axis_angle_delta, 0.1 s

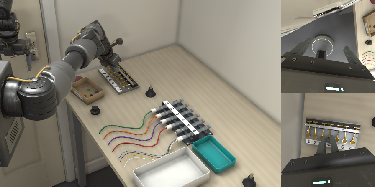R 765 -395 71, 35 -25 -90, -57 -82 0, 14. L 531 -8 218, 0 0 -100, 0 -100 0, 110. Camera -771 -594 1156, 78 4 -62, 7 -100 3

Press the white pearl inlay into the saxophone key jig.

right position: 0.3 -0.3 -1.4; rotation: -0.62 -0.78 -0.02 0.4; gripper: 1.0
left position: 0.0 0.0 0.0
